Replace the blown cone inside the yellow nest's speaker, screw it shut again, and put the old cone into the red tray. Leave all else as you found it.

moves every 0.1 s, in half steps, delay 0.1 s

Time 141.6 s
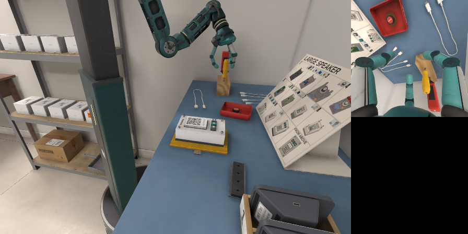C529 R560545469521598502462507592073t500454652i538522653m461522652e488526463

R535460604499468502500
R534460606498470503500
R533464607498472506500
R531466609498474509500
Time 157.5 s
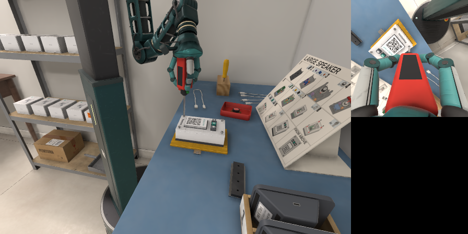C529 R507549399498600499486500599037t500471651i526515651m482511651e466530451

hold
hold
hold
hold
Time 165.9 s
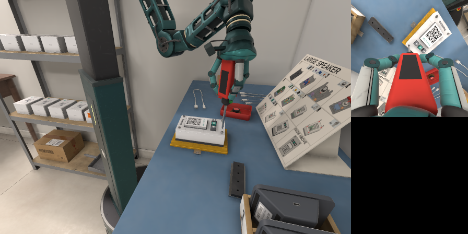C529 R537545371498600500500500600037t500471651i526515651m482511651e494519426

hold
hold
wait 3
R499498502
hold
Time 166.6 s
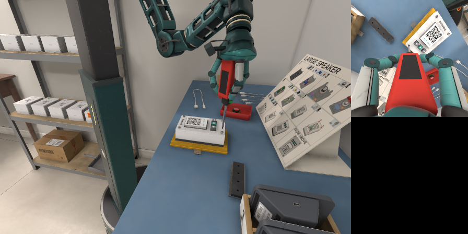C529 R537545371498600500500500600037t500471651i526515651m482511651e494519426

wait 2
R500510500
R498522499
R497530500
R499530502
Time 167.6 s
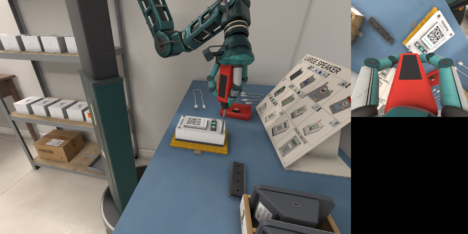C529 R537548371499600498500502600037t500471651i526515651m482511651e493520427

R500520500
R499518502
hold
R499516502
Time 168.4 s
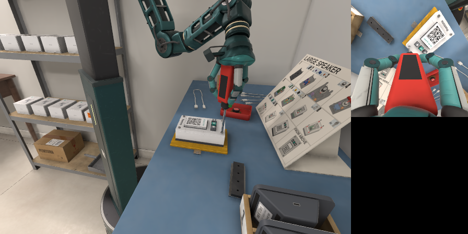C529 R537549370498600499500501600037t500471651i526515651m482511651e493520427

R499516502
hold
hold
R499516502
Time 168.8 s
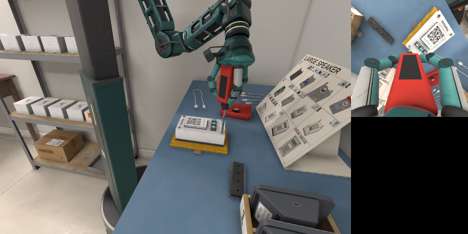C529 R537549370498600499500501600037t500471651i526515651m482511651e493520427

R499518502
hold
R499516502
hold
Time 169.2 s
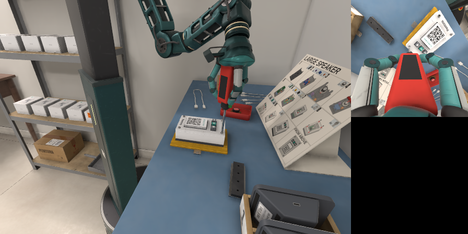C529 R537549370498600499500501600037t500471651i526515651m482511651e493520427

hold
R499516502
hold
hold
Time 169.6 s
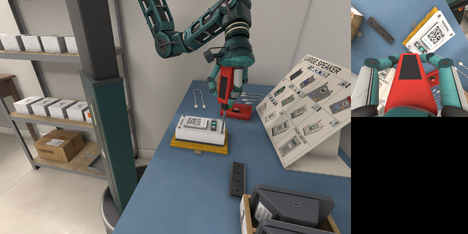C529 R537549370498600499500501600037t500471651i526515651m482511651e493520427

hold
R499518502503502500500
hold
hold
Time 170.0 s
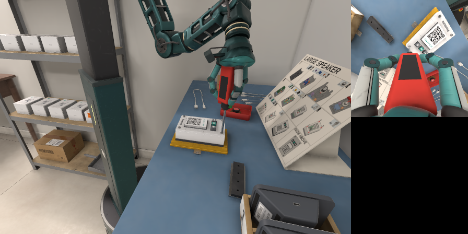C529 R537549370498600499498501600037t500471651i526515651m482510651e493520427

hold
hold
hold
R499516502
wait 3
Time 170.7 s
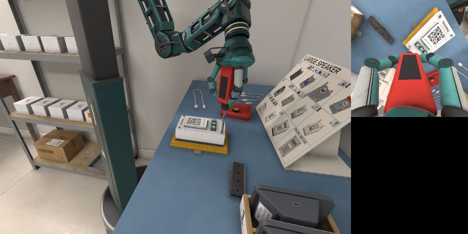C529 R537549370498600499498501600037t500471651i526515651m482510651e493520427

R499508502502496501500
R498500499502488501500
R500496500501478498500
R500492500501470498500
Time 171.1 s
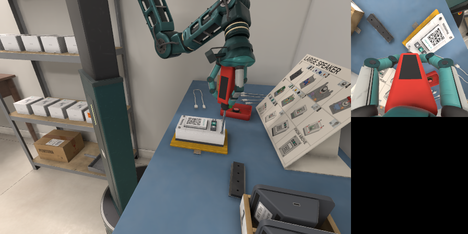C529 R537549370498600500491500600037t500471651i526515651m482511651e493520427

R499484502500478500500
R498476506
R505476529500498497500
R514478554498496499500
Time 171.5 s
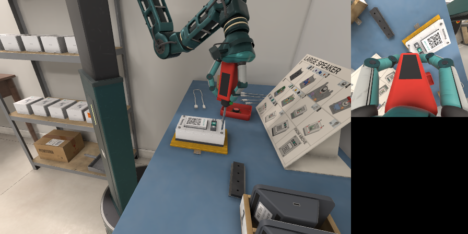C529 R537546371498600499479500598037t500471651i526515651m482511651e492521427

R518486578500492500500
R518492583502492501500
R512504568502494501500
R509510543500496500500
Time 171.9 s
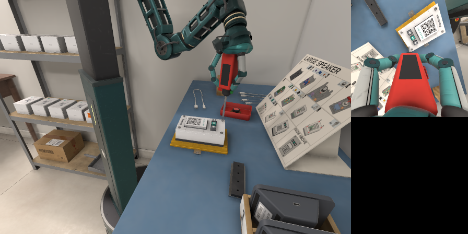C529 R541544387499600499474500596037t500471651i526515651m482511651e491523434

R502510520
hold
hold
R500498500
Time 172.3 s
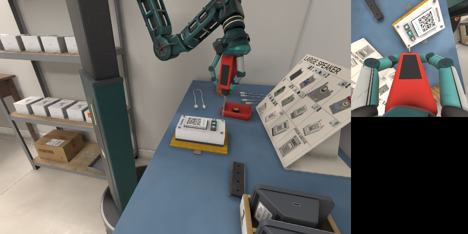C529 R541545391499600499473501596037t500471651i526515651m482511651e490524437

hold
hold
R500504500
R501516498
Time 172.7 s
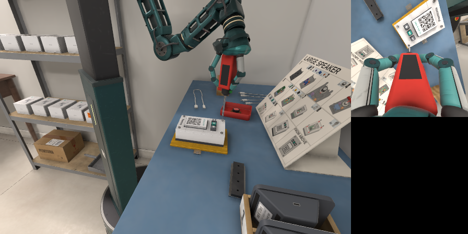C529 R542545391499600499473500596037t500471651i526515651m482511651e490524437

R501524498
R500528500
R499528502
R499526502502500501500
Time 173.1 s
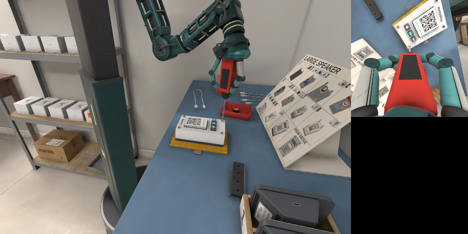C529 R542548391499600499473501596037t500471651i526515651m482511651e489524438

R500520500
hold
R501518498
hold
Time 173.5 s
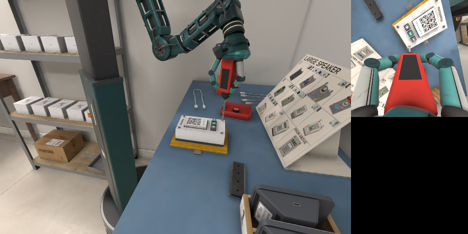C529 R542549390499600499473501596037t500471651i526515651m482511651e489524437

R499516502
hold
hold
hold
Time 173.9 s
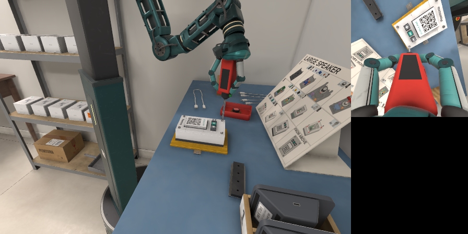C529 R542549390499600499473501596037t500471651i526515651m482511651e489524437

R499514502
hold
hold
hold
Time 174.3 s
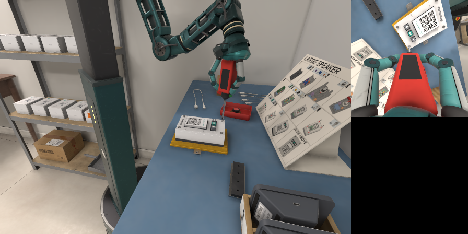C529 R542549390499600499473501596037t500471651i526515651m482511651e489524437

R500514500
hold
R499514502
R499516502
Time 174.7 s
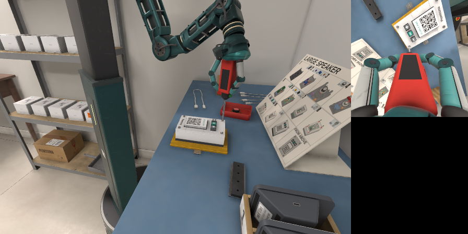C529 R542549390499600499473500596037t500471651i526515651m482511651e489524437

hold
hold
hold
hold
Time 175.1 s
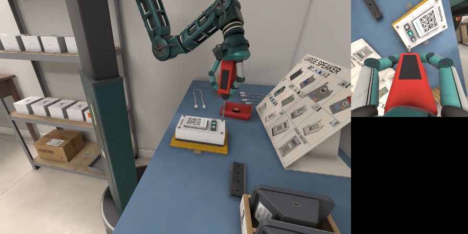C529 R542549390499600499472501596037t500471651i526515651m482511651e489524438

hold
R500516500
hold
hold
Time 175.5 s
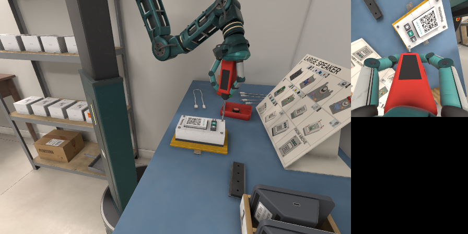C529 R542549390499600499472501596037t500471651i526515651m482510651e489524438

hold
hold
hold
hold
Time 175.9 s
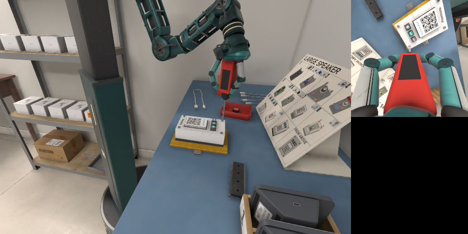C529 R542549391499600499471501596037t500471651i526515651m482510651e489524438

hold
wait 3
R499506502502496501500
R500498500502488501500
R500494500501478498500
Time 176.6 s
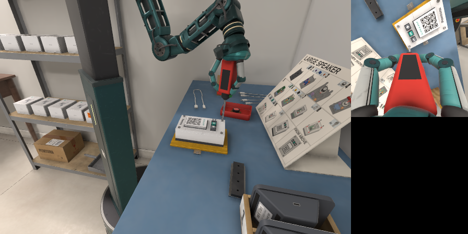C529 R542549391498600499469500595037t500471651i526515651m482510651e489524438

R499490502501472498500
R499482502498480499500
R499476504500492500500
R506462515
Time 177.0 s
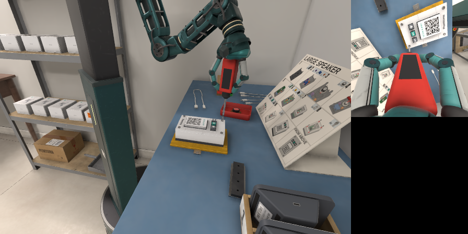C529 R542547391498600499454500589037t500471651i526515651m482511651e488525437

R518452529502498501500
R535468558505494504500
R550490585506492505500
R556502600505490507500
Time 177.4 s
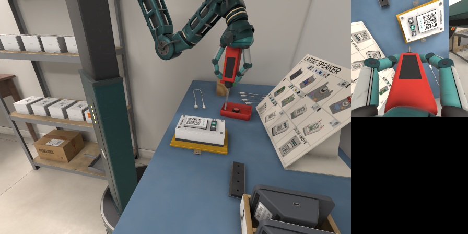C529 R546540397497600501451498587037t500471651i526515651m482511651e493523437

R555500605506490505500
R554496603506492505500
R552496602505492504500
R549494602503492502500
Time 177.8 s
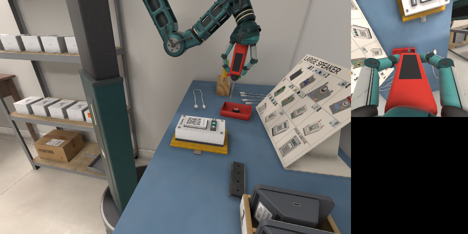C529 R557540419493600504446493584037t500471651i526515651m482511651e500521444

R547494606503492502500
R543492607503492502500
R539492609502492501500
R536490610500492500500
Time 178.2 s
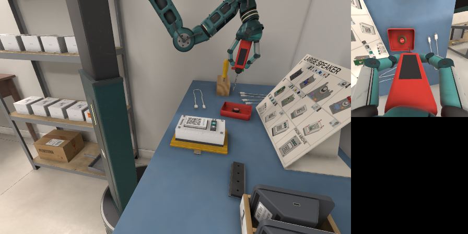C529 R567539441490599505441490580037t500471651i526515651m482511651e508517453

R530488610501492498500
R529484609501492498500
R527482611500492497500
R526480612499492494500
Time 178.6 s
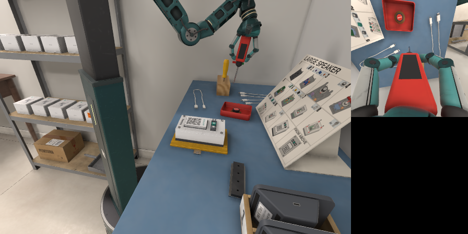C529 R575537465490599505436490576037t500471651i526515651m482511651e514512464

R525478611501492493500
R519478612499492492500
R513480612499492492500
R502488614498492493500
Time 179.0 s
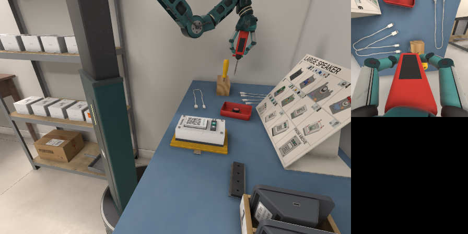C529 R580533489494600503431494573037t500471651i526515651m482511651e518506477

R492494613498494493500
R479506611497494495500
R471516605497494498500
R469528588498494499500
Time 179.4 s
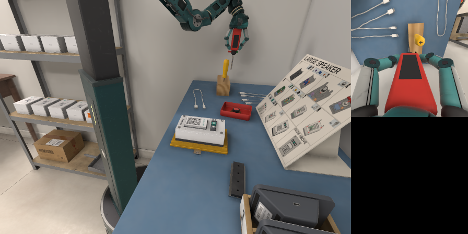C529 R579533513498600500428498569037t500471651i526515651m482511651e516500491

R473534563498494499500
R484540533
R494538511
R500524497
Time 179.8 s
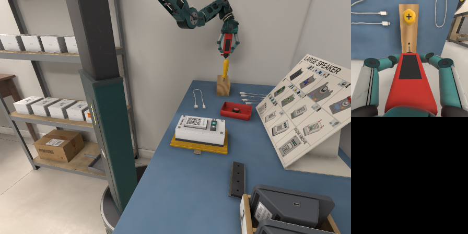C529 R574540528499600498425500566037t500471651i526515651m482511651e513498498

hold
hold
hold
hold
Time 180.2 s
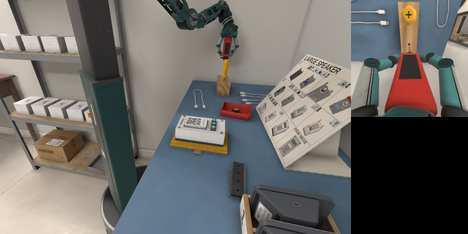C529 R574544527499600499425500566037t500471651i526515651m482510651e512499497

hold
R500498500
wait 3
R500508497
R501518496498500499500
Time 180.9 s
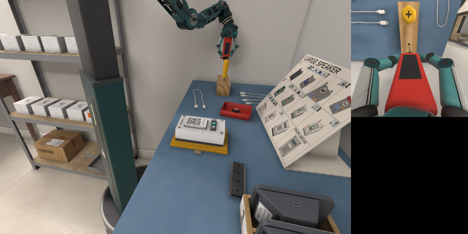C529 R574544527499600499425500566037t500471651i526515651m482511651e512499497

R501524496
R501522498
R498530499
R498538499
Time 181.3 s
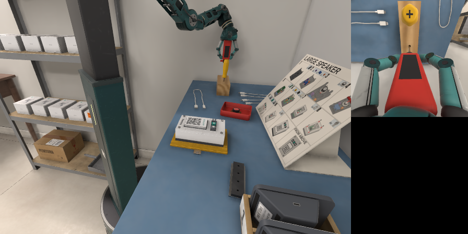C529 R574549527499600498425501566037t500471651i526515651m482510651e512500497

R498546499
R500548500
R500544500
R500536500
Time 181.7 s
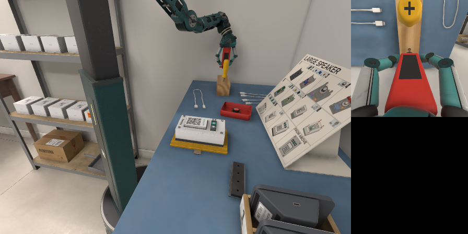C529 R574558527499600498425501566037t500471651i526515651m482510651e511501496

R500520500
hold
hold
R500498500t500525489i470482483m528483481
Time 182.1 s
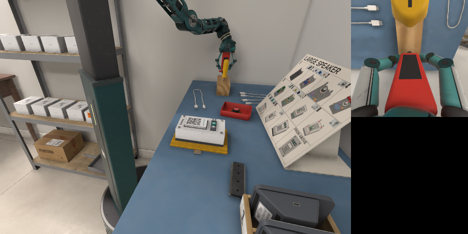C529 R574564527499600498425501566038t500470652i526515651m482511651e511501496

Rt500509497i489493496m510494495
Rt500499500i500500501m499500500
Rt500499500i501500500
Rt500499500i501501500m499501500
Rt500499499i501501499m499501499
Rt500495500i504502500m494504500
Rt500489500i509505500m486508500
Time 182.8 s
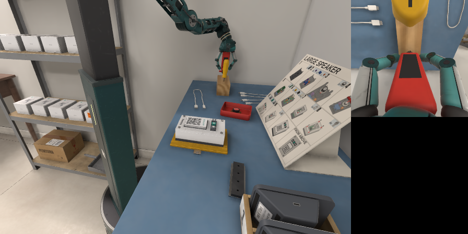C529 R574563527499600498425501566044t500467652i529517652m479512651e511501496

Rt500491501m486508501
Rt500496501i505503501
Ri500500501
Rt500501500
